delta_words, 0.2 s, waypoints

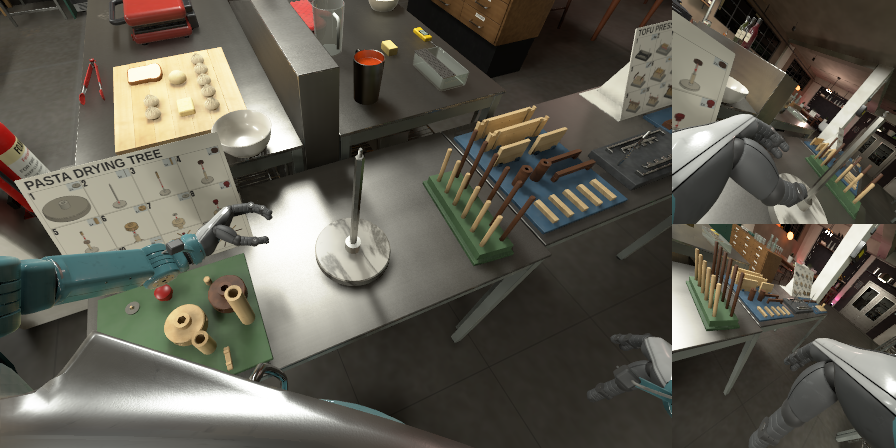R 447 574 125, -12 98 12, 71 0 70, 96, tips 15 -12 123, 21 106 124, 4 106 125. L -156 583 414, 98 19 2, 2 2 -100, 52, tips 15 -14 124, 21 -80 125, 4 -80 126. Base. Camera 768, 0 81 59, 100 0 0

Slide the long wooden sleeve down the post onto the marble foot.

R right 0 tipaway 0t500500500 L left 80 down 28 near 57 tipnear 1 cw 1 tipleft 2 close 1t500500500i500500500m500500500 B500500500
